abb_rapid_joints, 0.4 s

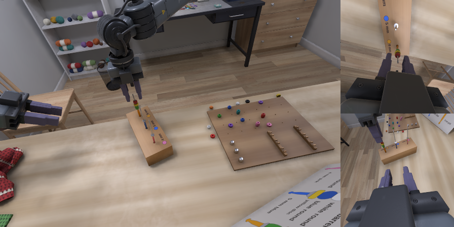R joints 2 68 -65 99 -20 28 10, 211 -225 191, 6 85 -52, 100 -7 0, 30. L joints -8 18 -61 105 -11 -85 70, 158 -2 151, 0 -1 -100, -7 -100 1, 30. Torso joints 786. Base. Camera 648 17 512, -70 14 -70, 29 95 -10
T_ROB_R: MoveAbsJ [2.1,68.2,-65.0,99.1,-19.8,27.8,9.6], vmax, fine, tool0;
T_ROB_R: g_MoveTo 30.5;
T_ROB_L: MoveAbsJ [-8.3,17.6,-61.4,104.9,-11.0,-85.0,69.5], vmax, fine, tool0;
T_ROB_L: g_MoveTo 29.5;
Set_torso [786.2];
Set_base [0.0,0.0,0.0];

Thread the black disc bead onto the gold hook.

T_ROB_L: MoveAbsJ [-17.5,22.1,-50.1,118.2,-12.7,-89.7,61.5], vmax, fine, tool0;
